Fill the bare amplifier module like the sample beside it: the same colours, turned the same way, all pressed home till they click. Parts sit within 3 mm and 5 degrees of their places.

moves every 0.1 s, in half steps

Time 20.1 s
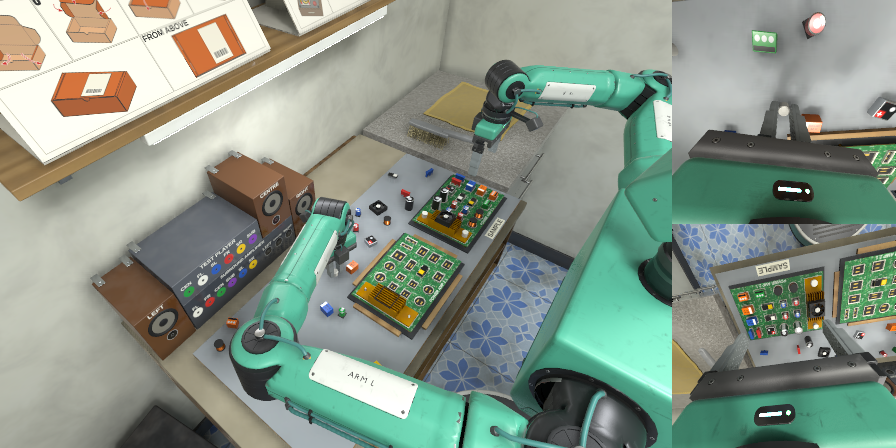C547 R586662449500600500437500422110e677625458 L489712402500600499581500559016e466643313

hold
hold
L514478488
L535440469
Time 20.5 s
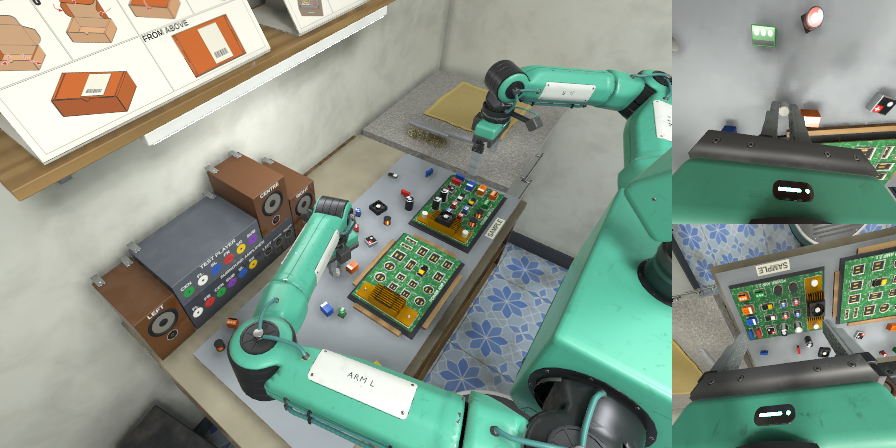C547 R586662449500600500437500422110e677625458 L491709401500600499581500559015e465642312

L561416445
L584416426
L597438416
L601472414
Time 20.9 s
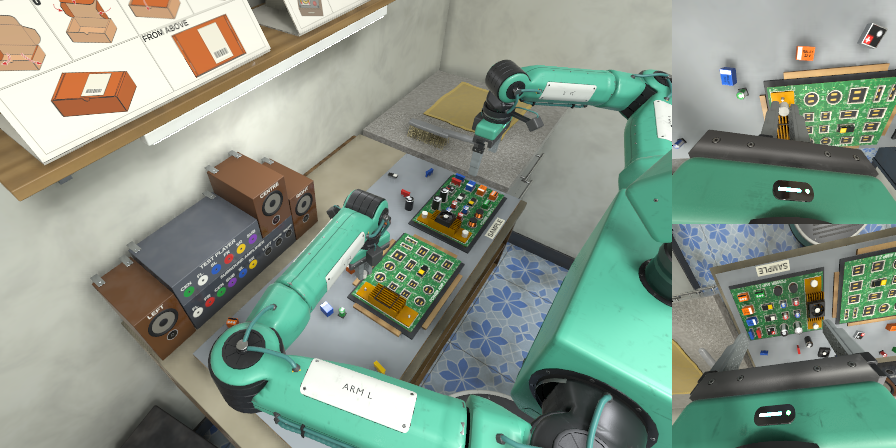C547 R586662449500600500437500422110e677625458 L506695387500600500581500559015e462634306

L601494414
L601500414499500498500
L588500424e502502503
L565500441e500496504
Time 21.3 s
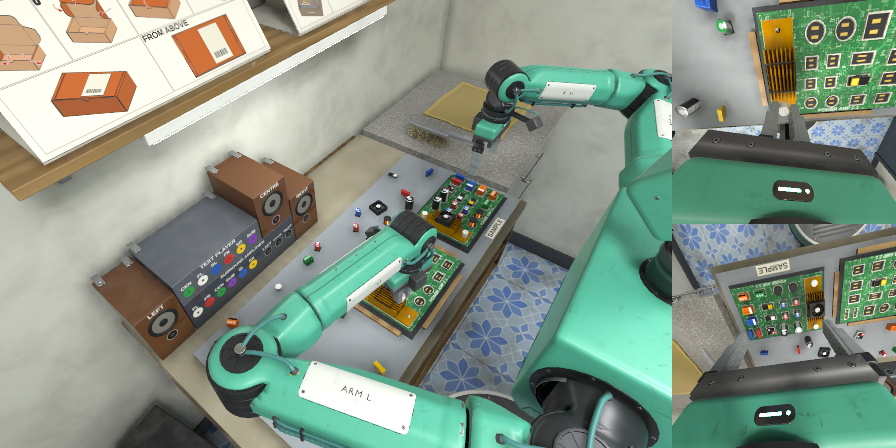C547 R586661449500600500437500422110e677624458 L529694369500600500581500559015e461634304

L541502463e500504504
L516506484e503508505
L504520495
L501548497
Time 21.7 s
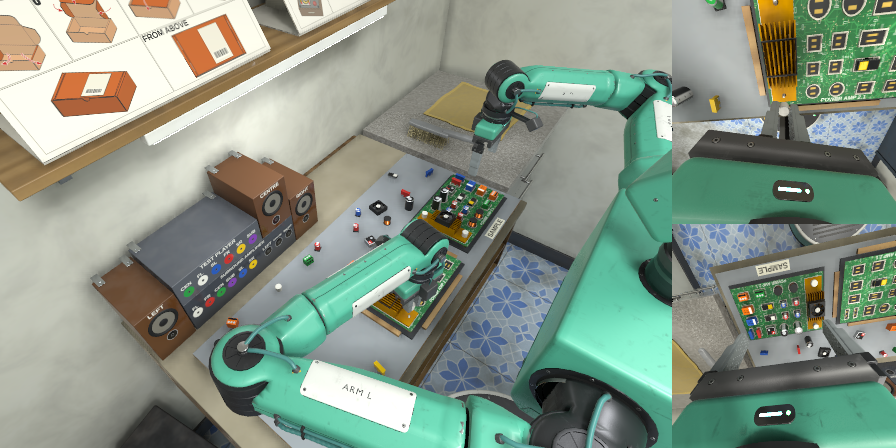C547 R586662449500600500438500422110e677625458 L532698366500600499581500559015e462635305

L501550497
hold
L501504497
L501498497
hold
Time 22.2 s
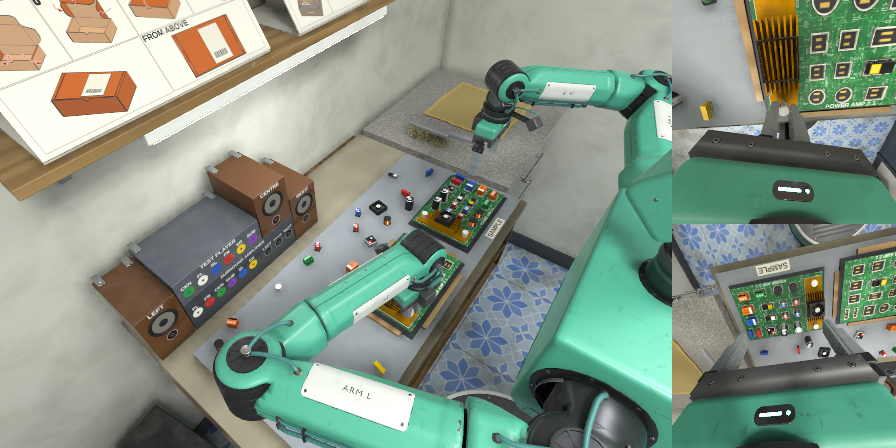C547 R586662449500600500437500422110e677625458 L532703366500600500581500559015e462640305

hold
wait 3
L498504497
L498508497
L501514497
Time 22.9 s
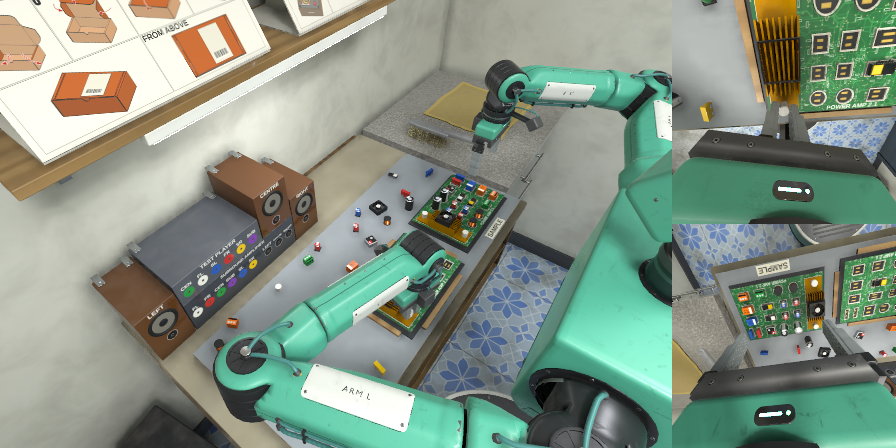C547 R586662449500600500437500422110e677625458 L532704365500600500581500559015e462640305

L501520497
L501528497
L499532498
L498532497
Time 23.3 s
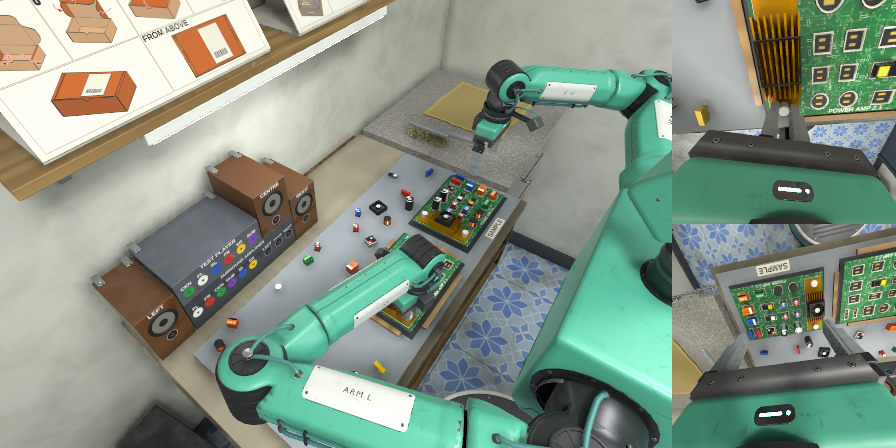C547 R586661449500600500438500422110e677625458 L532707366500600500581500559015e462642305

L500530496
L500518496
L500508496
L500504496
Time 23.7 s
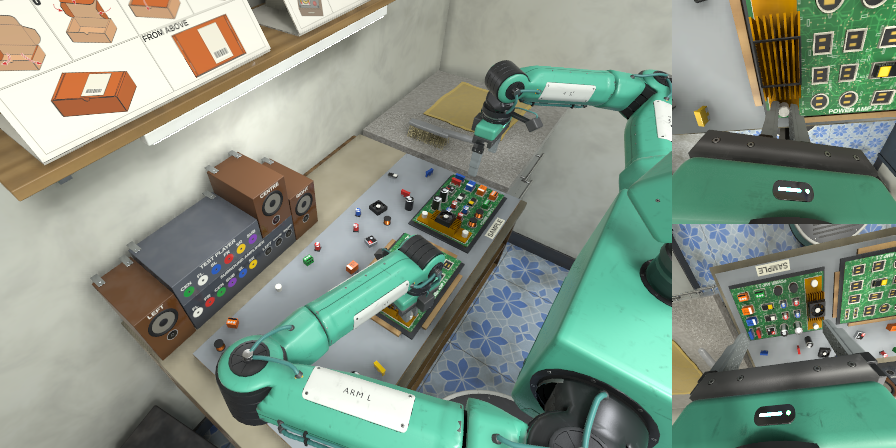C547 R586662449500600500438500422110e677625458 L532707366500600500581500559015e462642305

hold
hold
hold
L500504496500500500515
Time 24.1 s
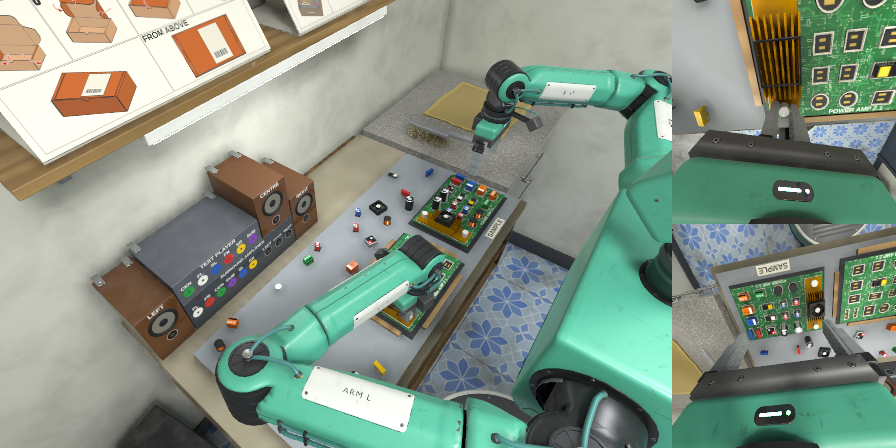C547 R586662449500600500437500422110e677625458 L532707366500600500581500559015e462642305

hold
hold
hold
L501492497
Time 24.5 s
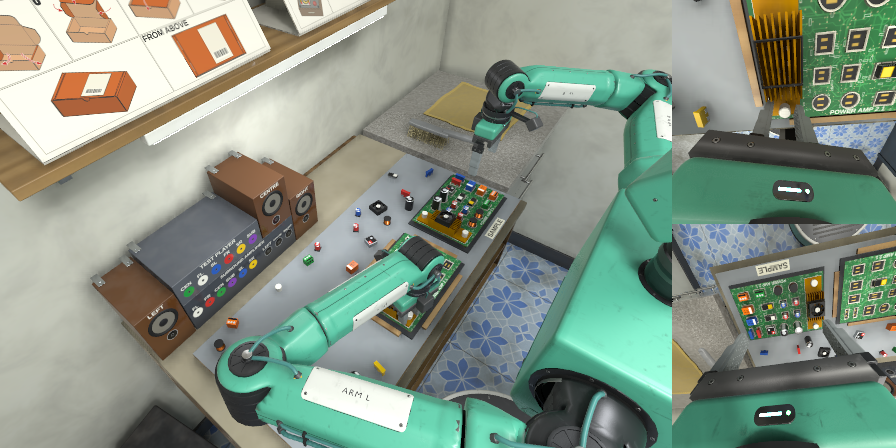C547 R586662449500600500437500422110e677625458 L532708365500600500581500559030e462643305

L502460499
L497434495
L479450475500504500500
L458482450500510500500e478478432
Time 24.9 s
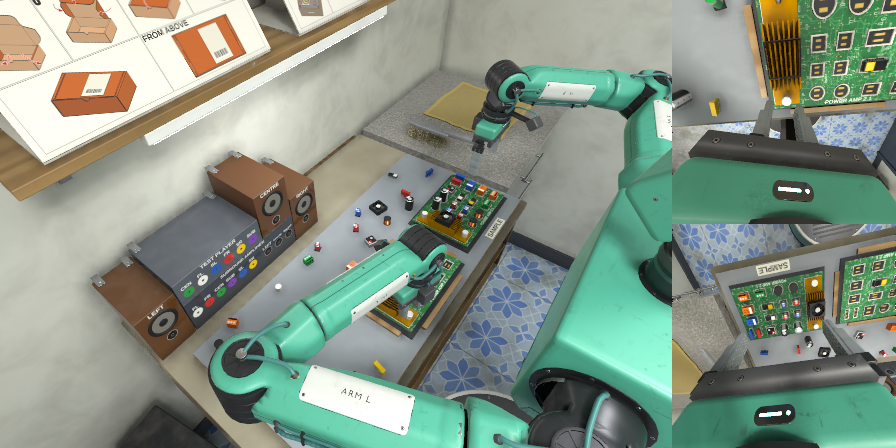C547 R586662449500600500437500422110e677625458 L530698364500600500582500558030e461637302

L436498426500514500500
L420500410500516500500
L415500401500518500500
L414498399498520501500
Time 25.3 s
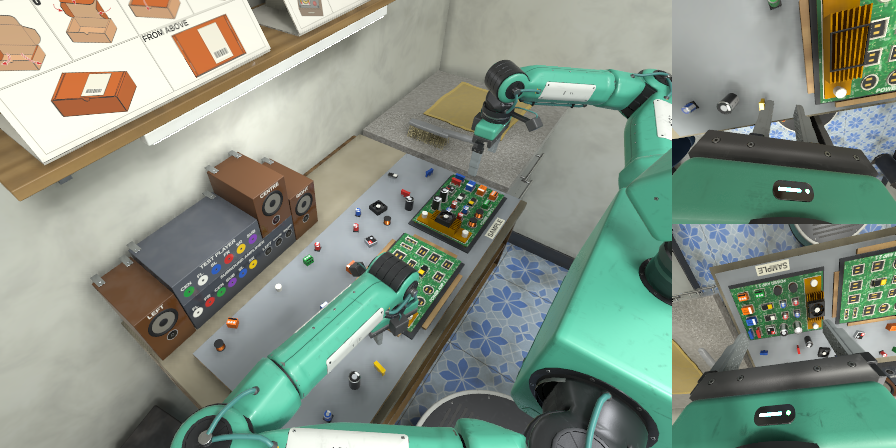C547 R586662449500600500438500422110e677624458 L516698348501600500587499549030e456635273

L415498401498520501500
L416500403500518500500e526488341
L416504403500518500500e539486348
L418510406498518501500
